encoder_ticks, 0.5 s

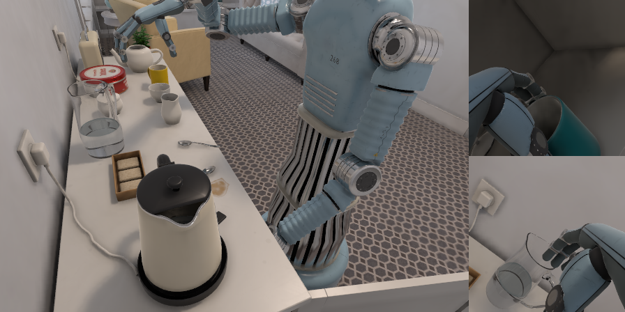R joints 59 56 -21 118 48 -98 49, 571 -181 663, 0 0 -100, 100 0 0, 108, tips 16 23 126, 25 155 127, 7 155 127, -11 156 122, -28 156 103. L joints 15 11 -8 47 80 -19 -79, 494 158 73, 1 -1 -100, -91 42 -2, 97, tips 16 -31 128, 25 -145 127, 6 -145 127, -11 -146 122, -28 -147 107. Torso joints 384. Camera 657 616 902, -33 -73 -60, -92 38 4
2716,2688,1813,3395,2590,936,2608,108,16,23,126,25,155,127,7,155,127,-11,156,122,-28,156,103,2217,2175,1953,2580,2955,1832,1155,97,16,-31,128,25,-145,127,6,-145,127,-11,-146,122,-28,-147,107,384

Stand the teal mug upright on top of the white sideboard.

2716,2688,1813,3394,2590,937,2608,108,16,23,126,25,155,127,7,155,127,-11,156,122,-28,156,103,2228,2173,1951,2561,2949,1835,1159,73,16,-32,128,25,-128,127,6,-128,128,-11,-130,122,-28,-132,106,384
